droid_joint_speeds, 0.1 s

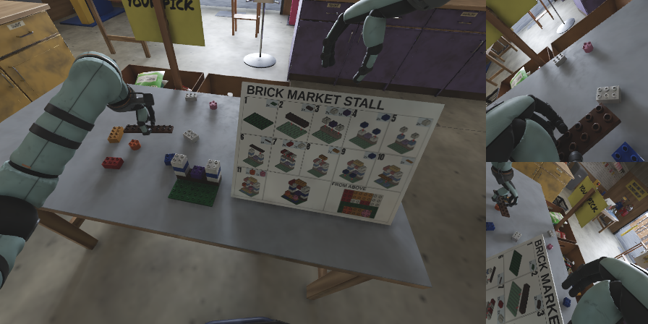R joints 89 68 -27 107 126 -120 73, 520 -199 1122, 0 0 -100, 91 42 0, 52, tips 13 7 104, 18 71 105, 3 71 105. L joints 67 41 -22 84 81 -113 73, 650 215 895, -15 -8 -99, -99 -4 15, 16, tips 14 -19 91, 14 -58 92, 5 -37 55. Torso joints 162. Base. Camera 202 -8 1271, 64 -6 -77, -7 -100 2

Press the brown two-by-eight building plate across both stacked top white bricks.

[-0.02, 0.01, 0.02, 0.00, 0.00, 0.01, -0.02, 0.36, 0.000, 0.000, 0.000, 0.000, 0.000, 0.000, 0.000, 0.000, 0.000, 0.01, -0.01, -0.01, 0.00, 0.00, -0.01, 0.01, 0.98, 0.000, 0.000, 0.000, 0.000, 0.000, 0.000, 0.000, 0.000, 0.000, 0.000, 0.000, 0.000, 0.00]
